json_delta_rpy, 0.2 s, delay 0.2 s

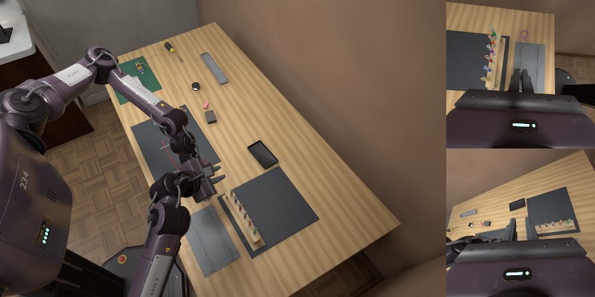R 511 147 1155, 61 47 -63, 33 -88 -34, 19. L 458 156 988, 22 -59 -78, -94 -35 0, 5. Base. Camera 503 -267 1905, 4 55 -83, 99 -13 -5

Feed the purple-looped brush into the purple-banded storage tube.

{"right": {"position": {"x": -3.9, "y": -27.2, "z": -30.0}, "rotation": {"roll": 5.9, "pitch": 5.4, "yaw": 1.1}}, "left": {"position": {"x": 3.0, "y": -5.2, "z": -0.3}, "rotation": {"roll": -0.1, "pitch": 0.1, "yaw": -1.2}, "grip": 0.05}}
